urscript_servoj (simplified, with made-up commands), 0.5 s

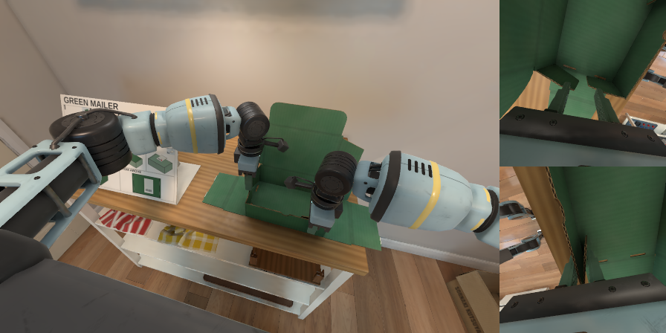R joints 100 24 -95 97 81 -82 -15, 466 -75 41, 0 1 -100, 100 -2 0, 18. L joints 104 24 -92 81 85 -86 -29, 550 124 83, 0 1 -100, -100 -6 0, 46. Torso joints 461. Base. Head 15 44. Camera 157 21 532, 69 19 -69, 26 -97 0
right: servoj([1.7502, 0.4210, -1.6593, 1.6949, 1.4087, -1.4267, -0.2617])
right: rq_move(213)
left: servoj([1.8181, 0.4268, -1.6017, 1.4176, 1.4879, -1.4934, -0.5126])
left: rq_move(149)
set_torso([0.461])
set_base([0.000, 0.000, 0.0000])
set_head([0.2624, 0.7688])

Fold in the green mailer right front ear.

right: servoj([1.8468, 0.4451, -1.6016, 1.7352, 1.5091, -1.5025, -0.2599])
right: rq_move(206)
left: servoj([1.8049, 0.4242, -1.6069, 1.4082, 1.4875, -1.4880, -0.5187])
